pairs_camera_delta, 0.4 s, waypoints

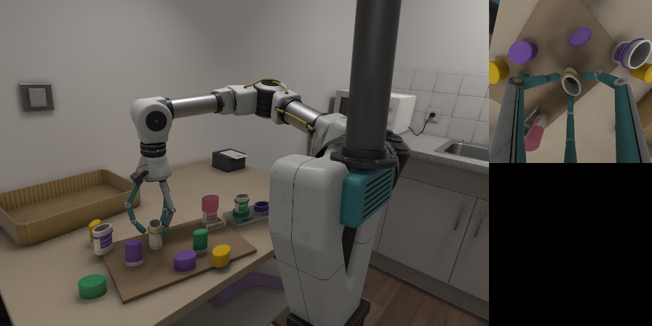R -231 170 798, -6 94 33, -75 -26 61, 50, tips 0 -31 200, 27 16 199, -28 16 199. Camera 497, 6 -95 -32

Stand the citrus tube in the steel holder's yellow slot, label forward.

position x=-1 y=+8 z=+2 rotation rx=-0.1 ry=-0.2 rz=+0.4 grip=-16 thumb thumb_x=+0 thumb_y=+8 thumb_z=+0 index index_x=-7 index_y=-4 index_z=+0 middle middle_x=+7 middle_y=-4 middle_z=+0
